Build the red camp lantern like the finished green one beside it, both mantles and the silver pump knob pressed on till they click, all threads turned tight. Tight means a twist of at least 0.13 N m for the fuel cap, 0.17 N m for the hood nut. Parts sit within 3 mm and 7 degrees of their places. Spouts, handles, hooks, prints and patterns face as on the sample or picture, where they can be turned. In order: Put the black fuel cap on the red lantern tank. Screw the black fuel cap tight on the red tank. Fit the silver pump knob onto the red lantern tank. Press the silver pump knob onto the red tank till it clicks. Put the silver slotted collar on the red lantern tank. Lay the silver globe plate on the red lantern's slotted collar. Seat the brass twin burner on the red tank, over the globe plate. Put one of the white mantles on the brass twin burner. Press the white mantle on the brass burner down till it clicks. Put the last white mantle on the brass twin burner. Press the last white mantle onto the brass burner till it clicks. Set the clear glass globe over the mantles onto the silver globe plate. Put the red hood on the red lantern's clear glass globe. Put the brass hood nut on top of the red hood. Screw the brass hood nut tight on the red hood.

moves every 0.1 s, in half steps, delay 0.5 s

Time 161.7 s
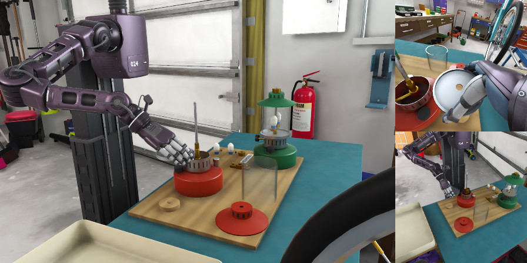C516 R481566456534587536573500432081t513482599i518598599m503597601r489592601l476589585e382519454

R528438556500484500500i498491503r501496501
R534476572503478499500
R538504580501474498500
R531516566501478498500
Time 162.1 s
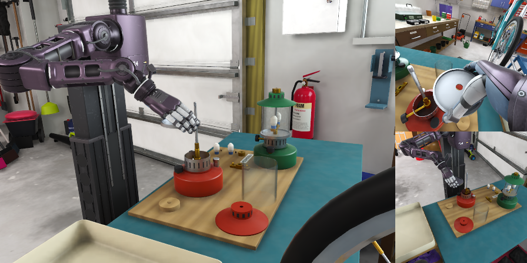C516 R485546460532587538577500436081t513481599i518598599m503596601r490593601l476589585e386512450

R519512544500486500500
R509506523
R504502512500496500500
hold
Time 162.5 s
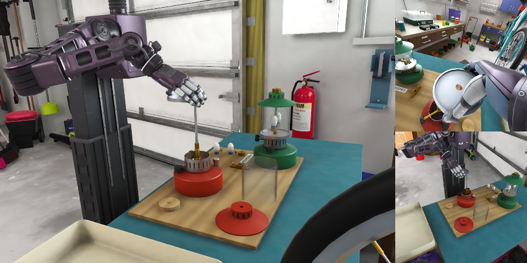C516 R491539473527586543585500447081t513481599i518598599m503596601r490592601l476589585e397521450

hold
hold
R501502503505500496500
R499506504509500494500
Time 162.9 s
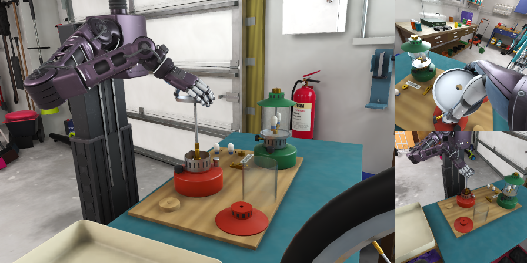C516 R494541479524586544588500453081t513481599i518598599m503596601r490592601l476589585e402525451

R498514503509500494500
R499522502
R501526503
R501530503
R501544503
